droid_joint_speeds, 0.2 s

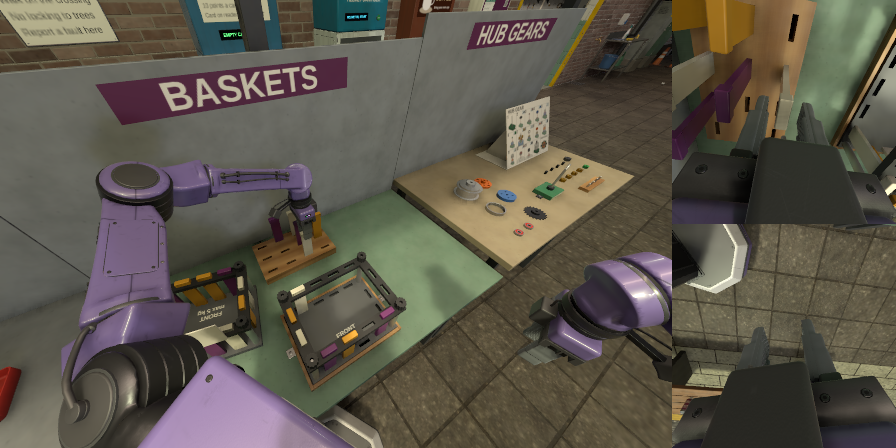R joints 142 57 42 125 84 91 131, 410 -233 1051, 0 0 -100, 97 -25 0, 38. L joints 118 54 44 88 -47 -82 14, 541 361 955, -2 -2 -100, -55 -84 3, 34. Torso joints 792. Base. Camera 123 37 1510, 63 31 -71, 45 -90 0

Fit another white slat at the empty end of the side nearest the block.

[-0.01, -0.01, 0.01, -0.01, 0.01, 0.00, 0.00, 0.60, -0.01, -0.01, 0.00, -0.02, 0.01, 0.00, -0.01, 0.64, 0.000, 0.000, 0.000, 0.00]
